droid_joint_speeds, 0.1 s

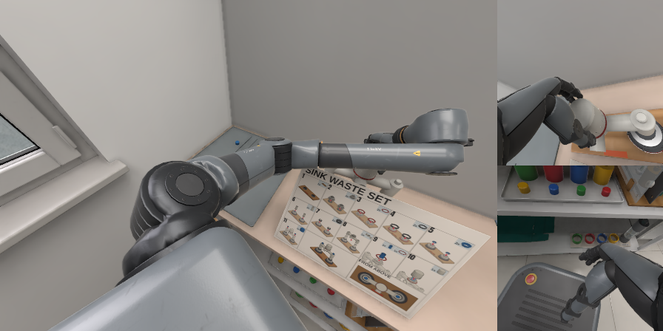R joints -14 13 -33 51 -148 15 -162, 190 -65 478, -37 37 -85, 90 -9 -43, 96, tips 17 -13 122, 29 106 123, 6 107 125, -18 107 121. L joints 62 29 -47 83 26 -111 96, 681 140 1075, 2 -1 -100, -60 -80 0, 75, tips 17 -1 124, 28 -92 125, 6 -92 125, -13 -40 66. Torso joints 710. Base. Head 54 46. Camera 99 64 1466, 41 56 -72, 81 -59 0

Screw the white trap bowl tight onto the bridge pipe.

[0.03, 0.02, -0.04, -0.03, 0.08, -0.02, -0.02, 0.00, 0.000, 0.000, 0.000, 0.000, 0.000, 0.000, 0.000, 0.000, 0.000, 0.000, 0.000, 0.000, 0.04, -0.06, -0.02, -0.09, 0.00, -0.02, 0.03, 0.22, 0.000, 0.000, 0.000, 0.000, 0.000, 0.000, 0.000, 0.000, 0.000, 0.000, 0.000, 0.000, 0.000, 0.000, 0.000, 0.00, 0.00, 0.00]
